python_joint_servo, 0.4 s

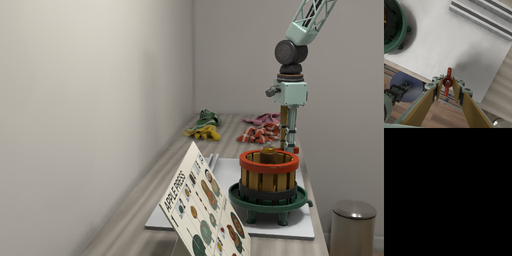R joints 38 31 117 0 31 -55, 555 -405 122, 1 -1 -100, 30 -95 1, 30. Torso joints 157. Base. Camera 638 1205 558, 15 -96 -22, -99 -16 -1
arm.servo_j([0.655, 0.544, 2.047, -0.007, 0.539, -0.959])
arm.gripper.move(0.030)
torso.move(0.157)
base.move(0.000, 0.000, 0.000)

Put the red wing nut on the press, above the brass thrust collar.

arm.servo_j([0.580, 0.470, 2.063, -0.001, 0.606, -1.190])
arm.gripper.move(0.022)
